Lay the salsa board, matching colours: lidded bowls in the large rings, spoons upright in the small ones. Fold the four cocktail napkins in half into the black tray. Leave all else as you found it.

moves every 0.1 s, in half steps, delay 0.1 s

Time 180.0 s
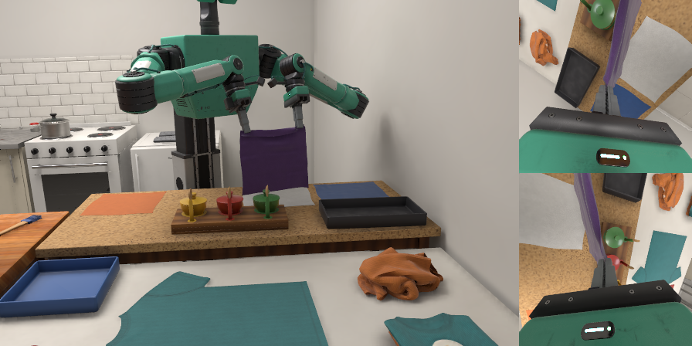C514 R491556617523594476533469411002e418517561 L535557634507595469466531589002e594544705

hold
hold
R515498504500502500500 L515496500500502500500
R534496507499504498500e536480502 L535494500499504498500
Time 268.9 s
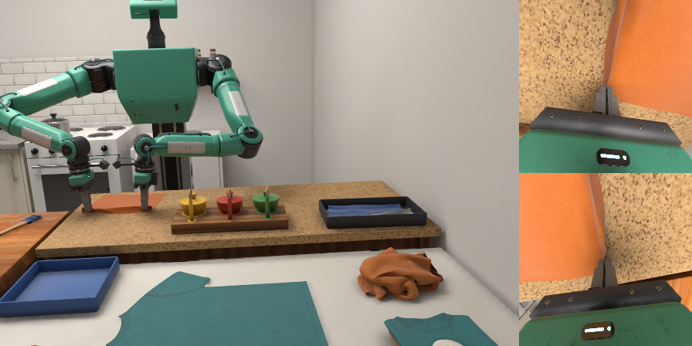C514 R353616621509600497502496400002e266536660 L400617621491600497498503600002e490570660

R503418512489502500500 L503420512489500500500e510474483
R504420514489502500500 L505422511491500500500e509470481
R506422515489502500500 L507422510490502498500
R509422516490504498500 L509422511488504499500
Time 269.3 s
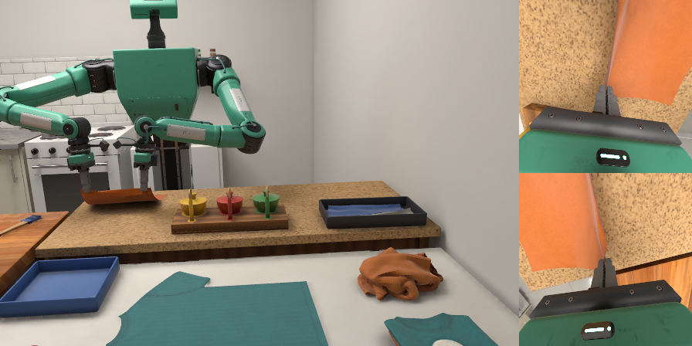C514 R353600623509599489501489401002e262529662 L400601623491599489499511599002e492564657

R511424519490504498500 L510424513488506499500
R512424523488504499500 L511424515488506499500
R513424525488506499500e497470497 L513424514488506499500e510466483
R514426527488506499500 L514426516489506500500e510464483
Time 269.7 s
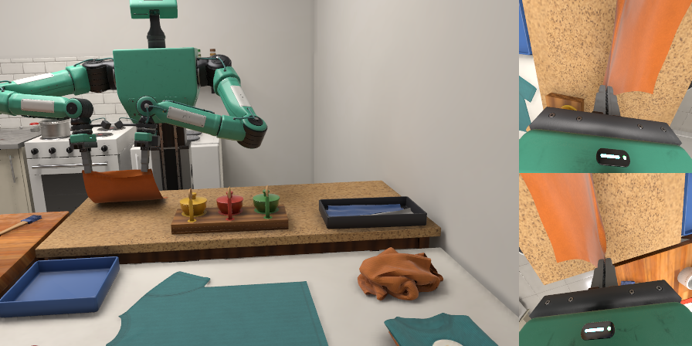C514 R355584627510598481497481402002e260524663 L402585626492598481503519598002e494559654

R518428527491506500500 L518426516489506500500
R524430529491508500500 L523428518490506498500
R533434531491508500500 L530436519490508498500
R542442536491508500500 L538444522493508499500
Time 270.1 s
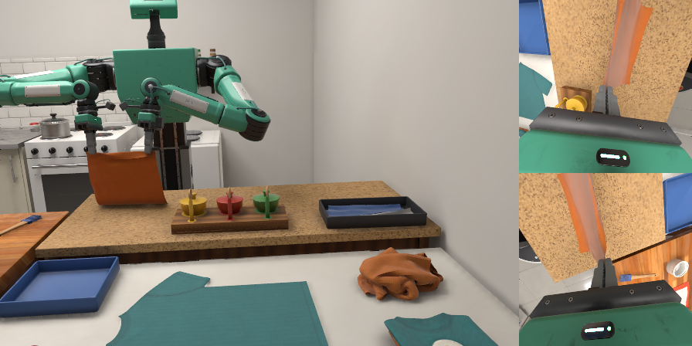C514 R359570633510596473492474404002e262519659 L407570629491596474508527596002e497552651

R552454538493508499500 L551454526496508500500
R559462540495508498500 L558462527496508500500e551476517
R563468540497508499500 L560470526496508500500e558476523
R565472539497508499500e580484438 L560474526497508499500e568466525
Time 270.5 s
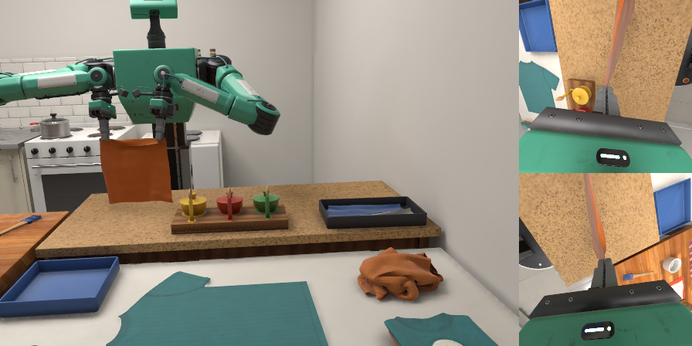C514 R371561640509595469486471406002e274516648 L418562633489595471514530594002e508547654

R560478537497506499500 L557478525497508499500e566454526
R552480534497506499500 L552478523497508499500e562458527
R541484528498506501500 L538484521
R529488520498504501500 L526488515499504498500
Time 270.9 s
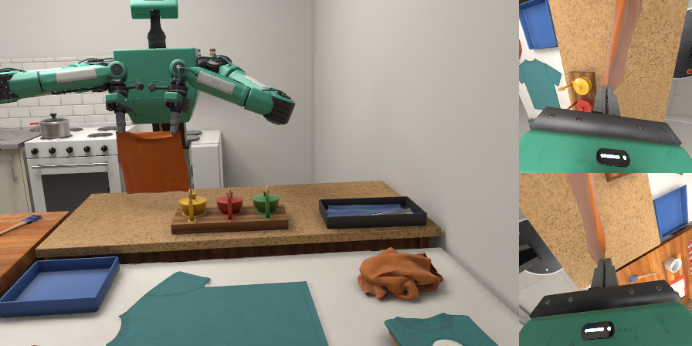C514 R382557647507594467481469407002e289513638 L428558638488595470518532593002e520540660

R516494511 L512494508
L503496503
L499498503
hold
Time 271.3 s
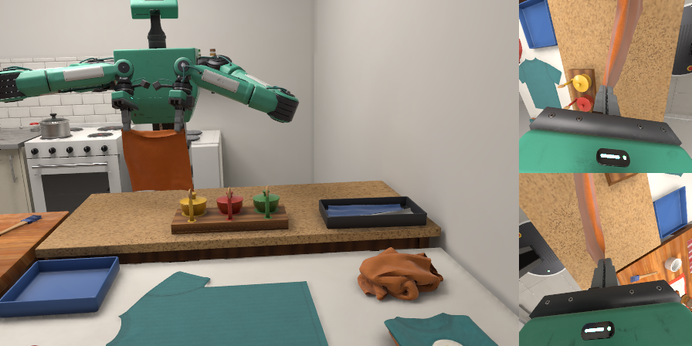C514 R384556648507594467481469407002e293513636 L430557639489595470520532593002e522539661

R499498503
hold
hold
B502501503
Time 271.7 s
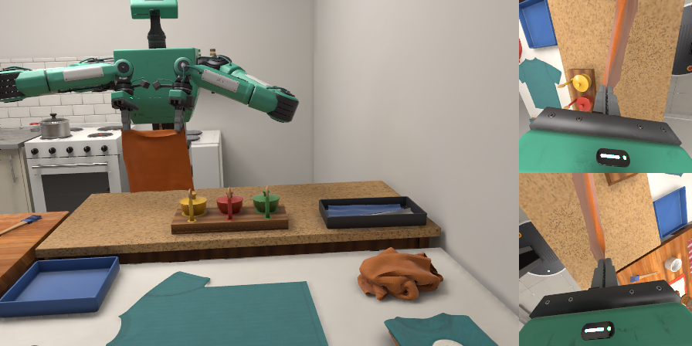C514 R384556648507594467481469407002e293513636 L430557639489595470520532593002e522539661

B508505511
B517511525
B527518540
L509502496501500502500 B535524553
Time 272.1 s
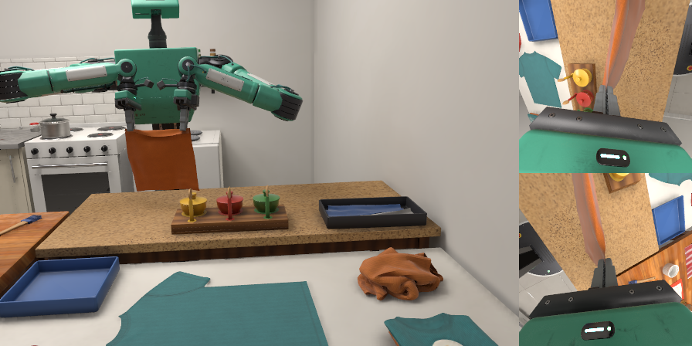C514 R394556642510594467487469406002e305513624 L441557636491595469513532594002e532539663

B542529562
B547533570
B550535575
B550537577
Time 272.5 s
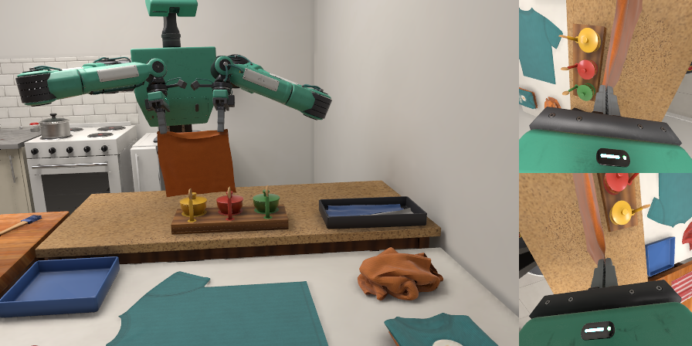C514 R431557625516594470505469405002e346513590 L478557628497595469495531595002e561539674

B550536576
B547534572
B543530565
B536525554
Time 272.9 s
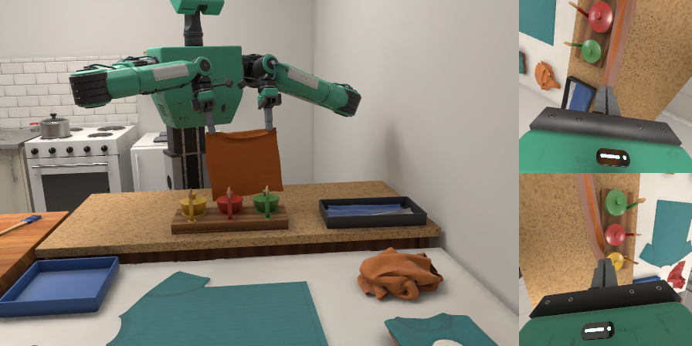C514 R472557617521594474525469408002e396513565 L518557629503595468475531592002e589539691

B528519542
B519512528
B509506514
hold
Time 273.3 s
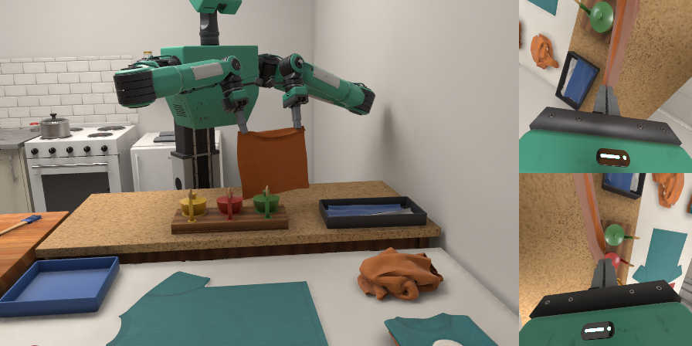C514 R490556616523594476533469411002e418513557 L534557633506595469467531589002e599539700

hold
R496498502
hold
hold
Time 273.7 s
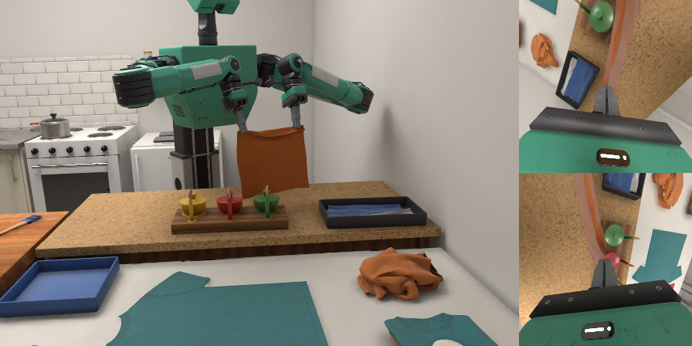C514 R489556616524594476533469411002e418513558 L533557633506595469467532589002e599539700

hold
hold
hold
hold
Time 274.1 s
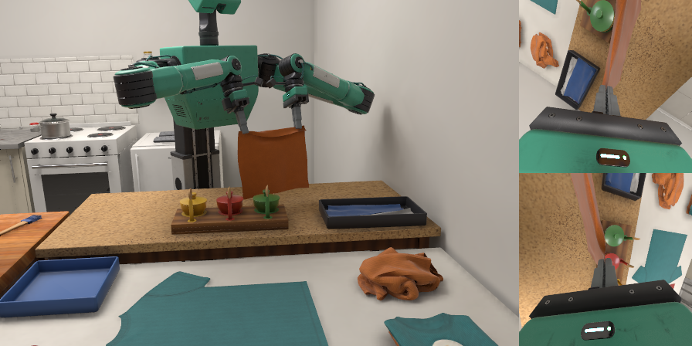C514 R489556616524594476533469411002e418513558 L533557633506595469467531589002e599539700

hold
hold
hold
hold
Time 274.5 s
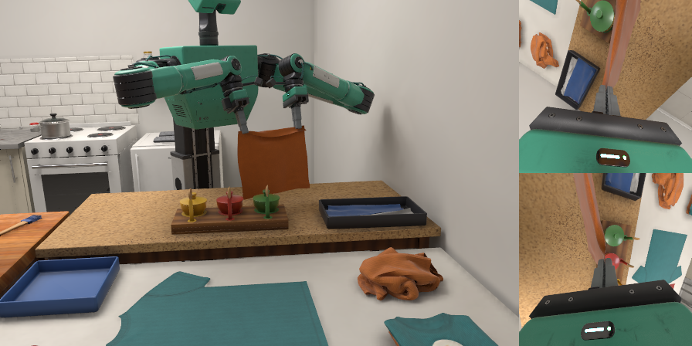C514 R489556616524594476533469411002e418513558 L533557633506595469467531589002e599539700

hold
hold
hold
hold
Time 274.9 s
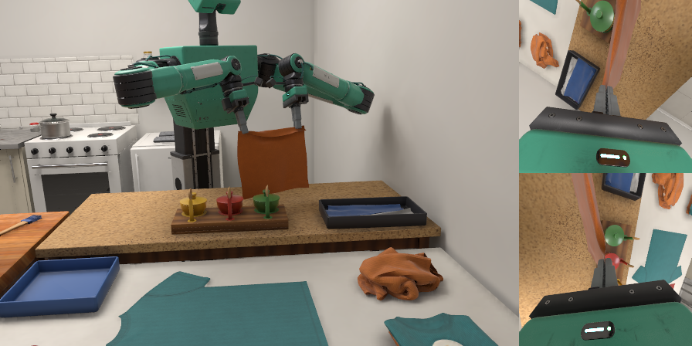C514 R489556616524594476533469411002e418513558 L533557633506595469467531589002e599539700

hold
hold
hold
hold
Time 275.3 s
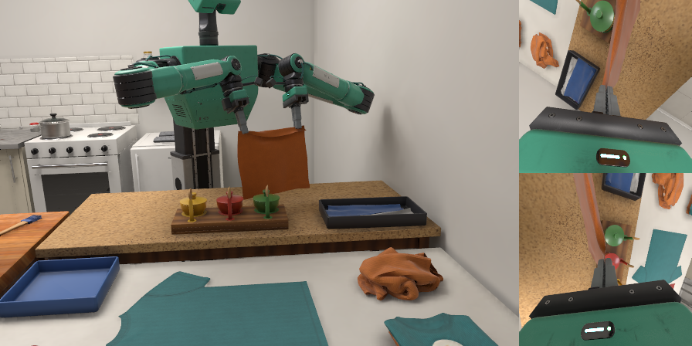C514 R489556616524594476533469411002e418513558 L533557633506595469467531589002e599539700

hold
hold
hold
hold
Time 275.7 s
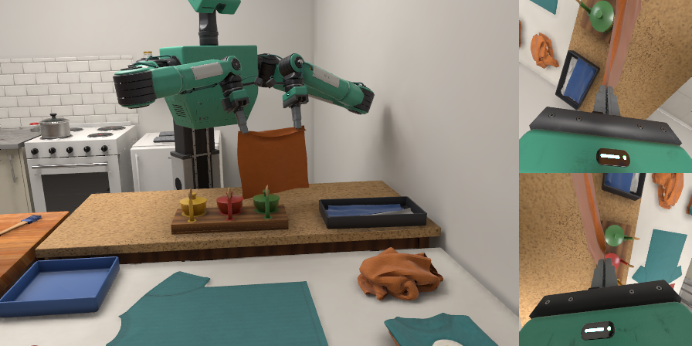C514 R489556616524594476533469411002e418513558 L533557633506595469467531589002e599539700

hold
R512498503500502500500 L513496501500502500500
R529496507499504498500 L533496501499504498500
R549494511497506499500 L553494501499504498500
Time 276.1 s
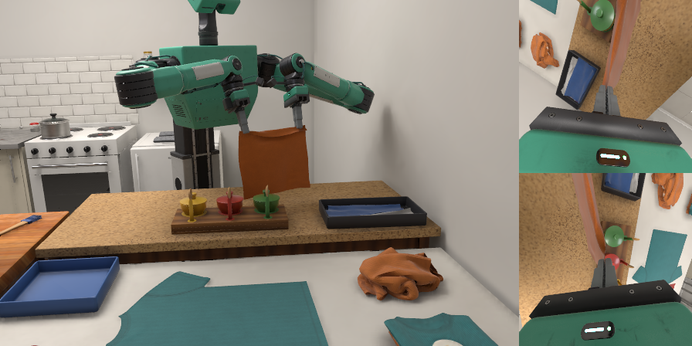C514 R492556616524594475532469410002e421513558 L536557632506595469469531590002e600539703

R562492512497506497500 L564492500497506497500
R567492512497506497500e563480514 L570492500497508497500
R565492513498508496500e560458517 L570492500497508497500
R565490513498508496500e557464516 L567490499497506497500
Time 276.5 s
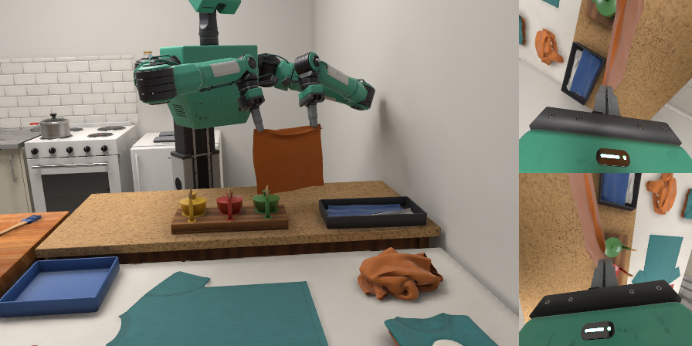C514 R505555619523593472526466410002e435508561 L551556632506594467474534590002e604536716

R564490511498506496500e558480523 L567492499498506496500
R563490509497506497500 L567490499498508496500
R561494510497508497500 L567494499499508498500
R563490509498508496500 L568490496497508497500
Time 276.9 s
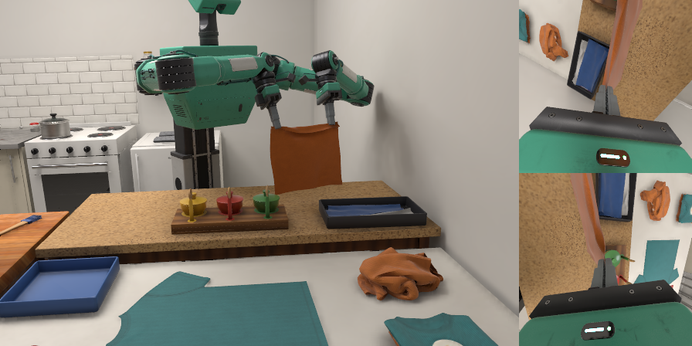C514 R519553621523592469521465409002e447505566 L565555632506594466479535591002e605534726

R564492507498508496500 L567490492497506497500
R564492500497506497500 L564490487497506497500
R562492492497506497500 L564492481498508496500
R559492485498508496500 L560492473498508496500
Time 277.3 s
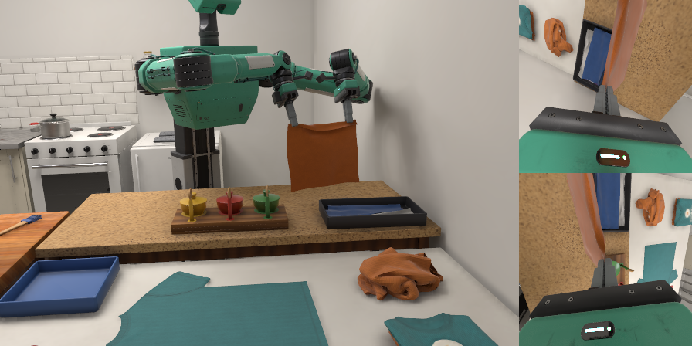C514 R533552621522592467516463408002e457504571 L580553629505593464485537592002e606532732

R557492479498508496500 L558492468497506499500e501490488
R551494473497506497500 L555492461497506499500
R549494467497506497500 L550492456497506497500
R545494463499506498500 L546494451497506497500
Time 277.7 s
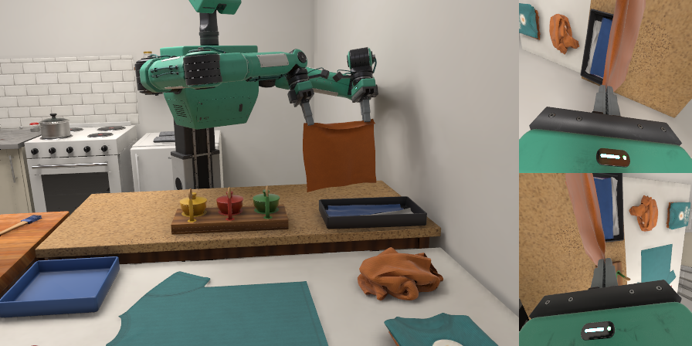C514 R545551616522591464511462408002e462503574 L592552621504593462489538592002e606531728

R542494455499506498500 L542496447497506499500
R538494453497504497500 L539496444497506499500
R535496452497504497500 L536494443497506499500
R533496451497504499500 L534494443497506499500
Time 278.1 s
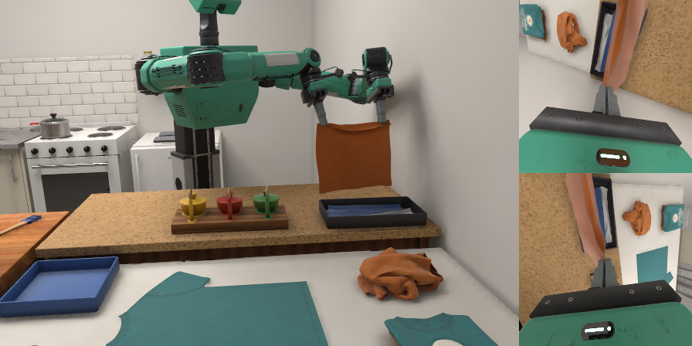C514 R554551606521590463507460408002e464503575 L602552609502592461493539592002e605531718

R532496449497506499500 L533496442497504499500
R529496446 L527498438497504499500
R522498440497504497500 L522498436497504499500
R513502435 L514500433497502497500
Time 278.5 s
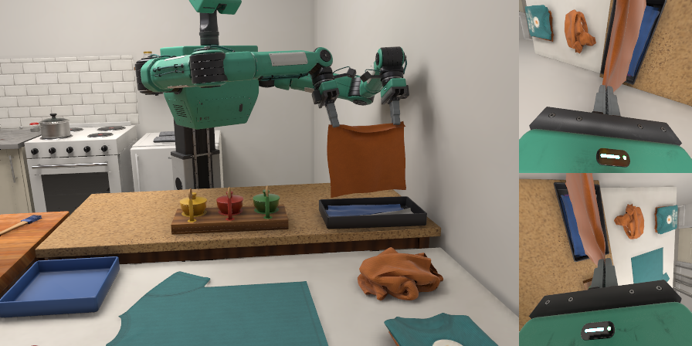C514 R561551594520590461504459409002e465502576 L608552596501592460497540592002e603531706

R504504435 L507502431497502497500e484488435
R499504439499502498500 L500504435e481490438
R498504446497502499500 L499502444497500499500
R499504459 L498502457
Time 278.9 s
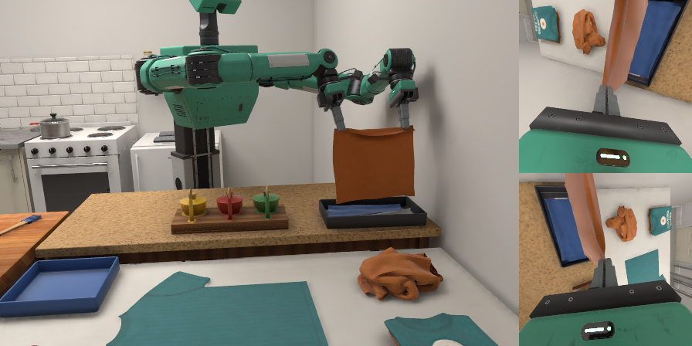C514 R562552581520589460502458409002e462503574 L610553582501591459498541591002e600529694

R499502472 L500502470
R498498486 L497500484
hold
hold
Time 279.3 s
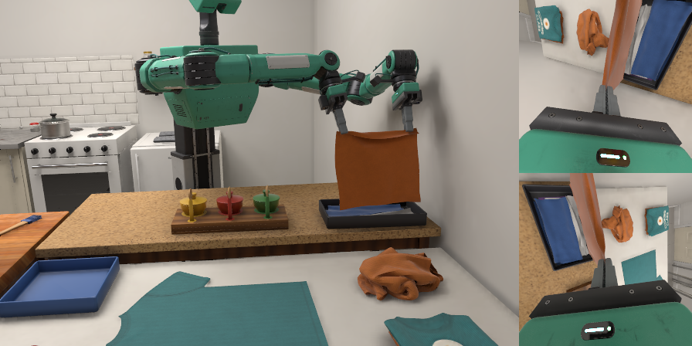C514 R563553577520589459502458409002e461503573 L610554578501591458498542591002e598529690

R496498502
L496498502500502500500
hold
R496498500
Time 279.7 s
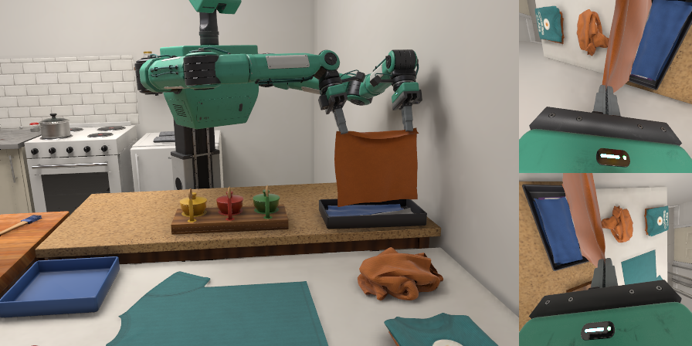C514 R563553577520589459502458409002e461504573 L610554578501591458498542591002e598529690

L496496500
R496498500
hold
hold
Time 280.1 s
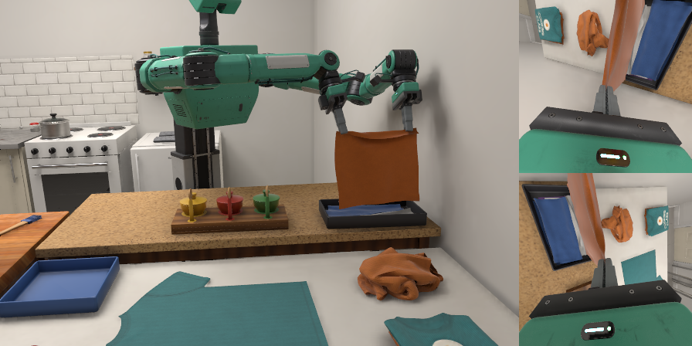C514 R563553577520589459502458409002e461504573 L610554578501591458498542591002e598529690

hold
hold
hold
hold
